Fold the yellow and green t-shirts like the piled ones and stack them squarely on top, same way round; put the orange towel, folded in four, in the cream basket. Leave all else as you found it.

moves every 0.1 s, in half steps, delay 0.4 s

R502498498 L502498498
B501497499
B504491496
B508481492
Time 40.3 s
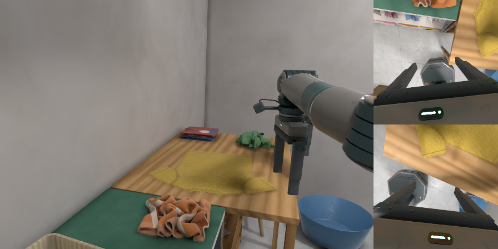C515 R611594510500600500504500600128e654556576 L568590428500600500504500600128e572531344

B512471487
B516462483
B519454480
B521447478
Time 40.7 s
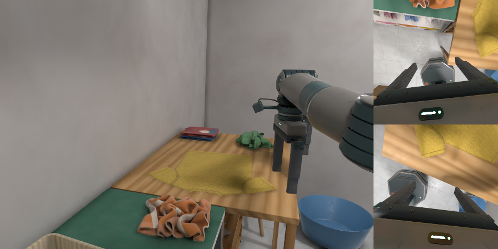C515 R611593513500600500505500600128e655556578 L568589431500600500505500600128e571531346

B522442475
B524439473
B525436472
B526435472
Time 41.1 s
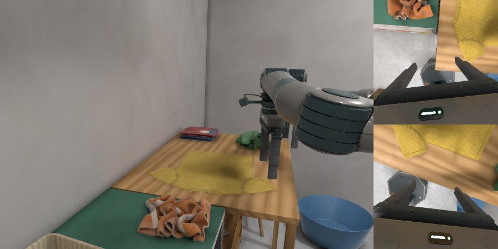C515 R610594535500600500510500599128e657556595 L563590456500600500510500599128e563531367

B525436472
B524439473
B523443475
B521448478
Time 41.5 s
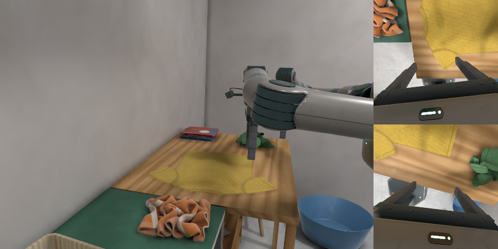C515 R611594568500600500518500598128e663556624 L558590493500600500518500598128e551531404

B518454480
B515462483
B512471487
B508481492
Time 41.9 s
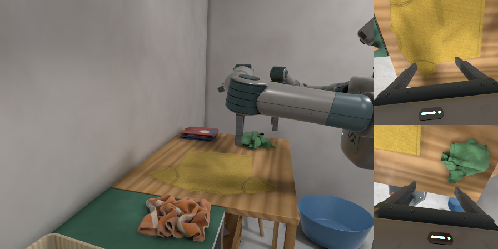C515 R615594601500600500525500597128e670556653 L556590530500600499525500597128e542531442

B504491496
hold
hold
hold
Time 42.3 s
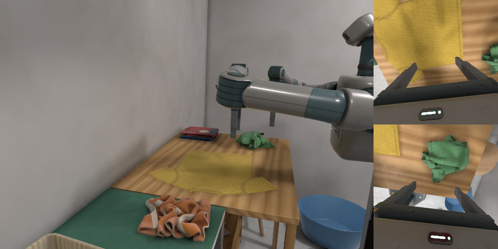C515 R618594620500600499530501595128e677556671 L556590552500600499530501595128e538531467

hold
hold
hold
hold
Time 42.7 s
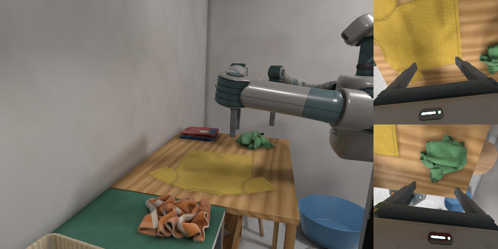C515 R618593620500600500530500595128e677556673 L556590552500600500530500595128e537531470

hold
R502492498 L502494498
R502482498e500486500 L502482498e500486504
R500466498e500468500 L502464498e500468502
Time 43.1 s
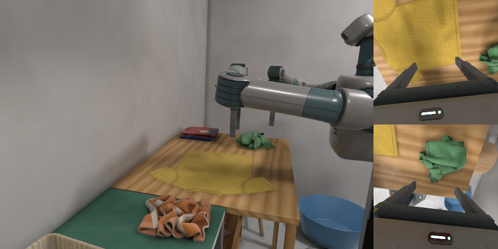C515 R618594621500600500530500595128e678556673 L556590553500600500530500595128e537531471

R500448498e498450500 L502446498e500450502
R500432496e494444500 L502434498e502440502
R502426498e492442499 L500428498e502436502
R502434498e494446500 L500434498e502442502
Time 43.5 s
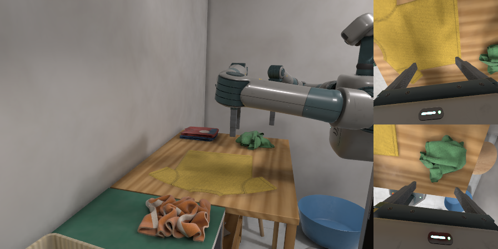C515 R618592621500600500530500595128e678555673 L556588553500600500530500595128e537531470

R500444498e496452500 L500444498e500452502
R500446496e498450500 L502446496e500452502
R500442496e498446500 L502444496e500448502
R502442496e500444500 L502444496e500444502
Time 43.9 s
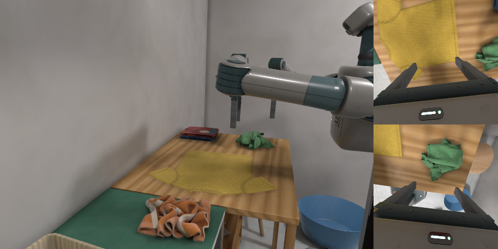C515 R618582621500600500530500595128e677547673 L556578553500600500530500595128e537522470

R502440496e500444500 L502442498e500444502
R502444498e500444500 L502444498e500444502
R500450498e502448500 L502450498e500452502
R500466498e504458500 L500466498e500466502
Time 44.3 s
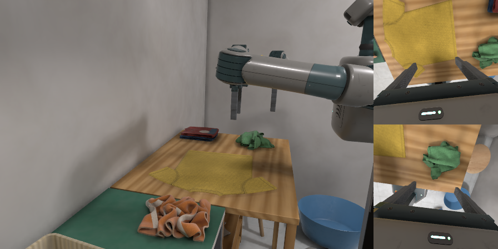C515 R618575621500600500530500595128e677538673 L556570553500600500530500595128e537513470

Re504476500
hold
hold
hold
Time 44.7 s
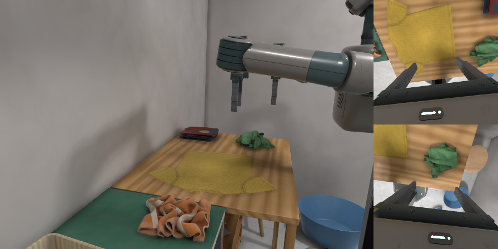C515 R618565621500600500530500595128e677529673 L556561553500600500530500595128e537504470

hold
R484498501500508500500e482502499 L487502491500492500460
R459500507500516500500e468500500 L467510487500484500460
R425502514500528500500e442494498 L437520479500470500460
R396502520500536500500e426482496 L414528475500462500471
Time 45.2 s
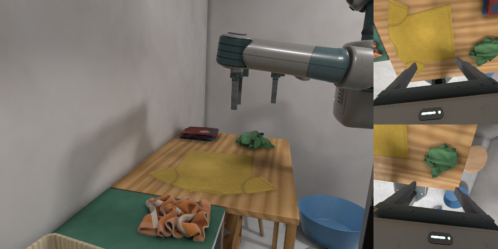C515 R618564621500600500530500595128e678526673 L556560553500600500530500595128e537501470

R380504525502542500500e418476496 L400532470500454500500
R374504526502546500500e416474494 L394534468500452500500
R373504528502548502500e411480487 L394534468502452502500
R373504528502548502500e407486483 L394534468502452502500
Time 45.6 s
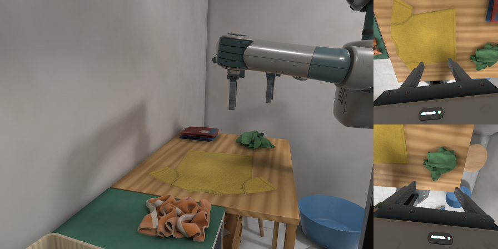C515 R611564623500600499539501592128e674526673 L550562551500600500520500598064e537502468

R371504528502548502500e409482481 L394532470502452502500
R371504528502546502500e407484477 L394532470500450502500
R369502528502546502500e408490473 L392534468500450502500
R371504528502546502500e402498466 L394536468500450502500
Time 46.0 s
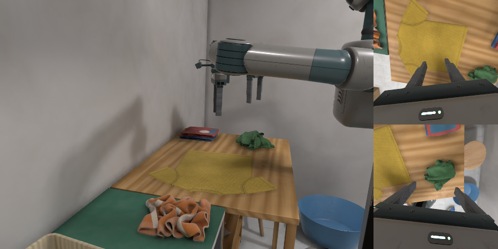C515 R591565627501600499561500579128e660522672 L533568547501600500494500600060e536506463

R369504528502548502500e403500462 L394534468500452502500
R371506528502548502500 L394534470500452502500
R372504526504548504500 L394534470500452502500
R376504527504546504500 L396532470502452502500
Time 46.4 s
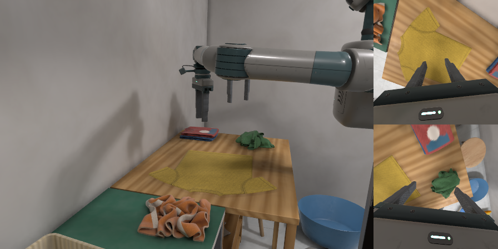C515 R570566632501600499579499561128e646519669 L515573542501600500467501594060e535509460

R392504522504540502500 L410528473502458502500
R414502518502530502500 L430520477502466502500
R447500510502520502500 L457512485
R474498504 L481504492500490502500
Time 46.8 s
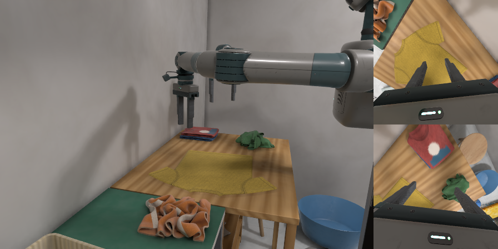C515 R549567637501600499592499538128e630519662 L498579538501600500443501582060e535512461

hold
hold
hold
hold
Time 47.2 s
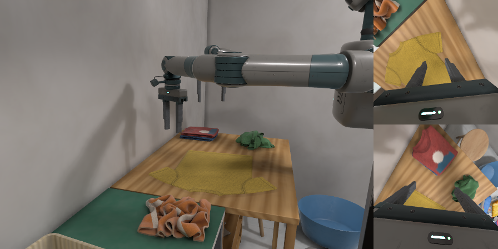C515 R536568640501600500597499522128e618518656 L487583535501600500429500571060e535515464

hold
L502498496
R504494496 L504496496
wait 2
R502496496
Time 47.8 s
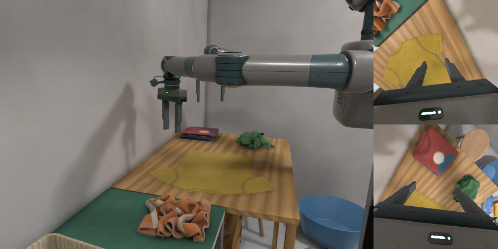C515 R535568640500600500598500521128e617518655 L486583535500600500429500570060e535515464

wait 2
R493508485500504500460 L498506496500500500480
R484522471500508500460 L492514493
R470542450500514498460 L485526491
R459556435500518498500 L479536490498500500500
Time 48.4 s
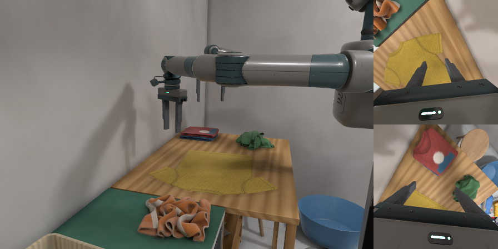C515 R536568640500600500598500521128e618518655 L486583535500600500429500570060e535515464

R452566422500520498500 L477542490
R450570420500522498460 L475544490498498500500
R450570418500522500460 L475546490
R450570420500524500464 L475544490498498500500
